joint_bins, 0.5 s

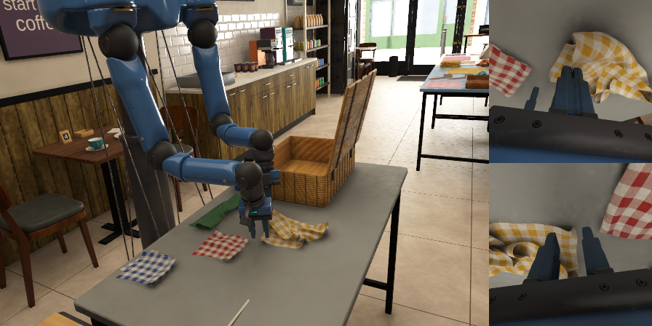R joints 1 11 82 15 -96 -111, 495 -167 847, -4 25 -97, -93 -36 -5, 32. L joints -32 10 89 7 -84 -26, 471 -62 881, 16 -24 -96, 85 52 1, 2. Torso joints 767. Base. Camera 996 -1052 1451, -49 80 -34, 87 49 -7

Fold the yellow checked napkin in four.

125 128 127 127 130 129 87 130 125 135 129 127 136 0 128 128 128 128
